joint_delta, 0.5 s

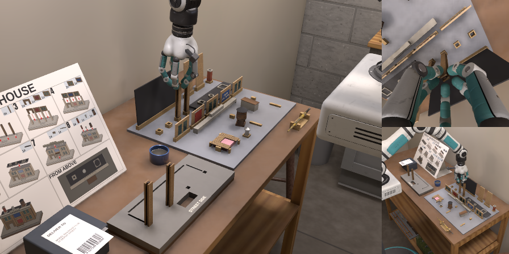R joints 8 49 87 1 41 -10, 669 -83 139, 5 0 -100, 100 2 5, 25, tips 0 -20 147, 19 -6 147, 12 17 147, -12 17 146, -19 -6 147. Torso joints 865. Base. Camera -16 952 690, 45 -74 -49, -84 -54 4

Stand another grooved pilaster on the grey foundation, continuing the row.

R500519491501494499475t500509500i490504500m495493500r504494500l510504500 B500500500
